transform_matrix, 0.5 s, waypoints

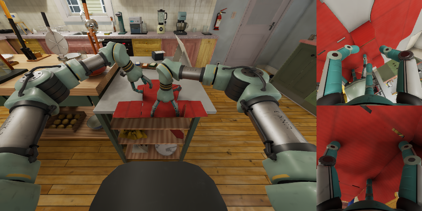R 547 -36 855, 1 0 -100, -100 -2 -1, 142, tips 0 -81 147, 71 41 147, -70 41 147. L 659 79 939, 23 -44 -87, 97 14 19, 56, tips 0 36 147, 31 -18 147, -31 -18 147. Base. Head 0 42. Camera 108 1 1285, 74 0 -67, 0 -100 0
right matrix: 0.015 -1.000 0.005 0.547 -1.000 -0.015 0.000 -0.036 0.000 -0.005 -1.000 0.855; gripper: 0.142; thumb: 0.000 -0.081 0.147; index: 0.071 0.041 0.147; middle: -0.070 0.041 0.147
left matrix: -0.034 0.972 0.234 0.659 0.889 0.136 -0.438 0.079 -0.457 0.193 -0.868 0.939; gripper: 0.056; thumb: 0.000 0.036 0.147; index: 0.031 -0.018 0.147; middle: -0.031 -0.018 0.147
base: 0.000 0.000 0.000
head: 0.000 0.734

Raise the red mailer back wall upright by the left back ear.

right matrix: 0.016 -1.000 -0.002 0.547 -1.000 -0.016 0.000 -0.036 0.000 0.002 -1.000 0.846; gripper: 0.132; thumb: 0.000 -0.079 0.148; index: 0.066 0.038 0.149; middle: -0.067 0.038 0.148
left matrix: -0.374 0.896 0.238 0.651 0.888 0.420 -0.185 0.103 -0.266 0.142 -0.953 0.922
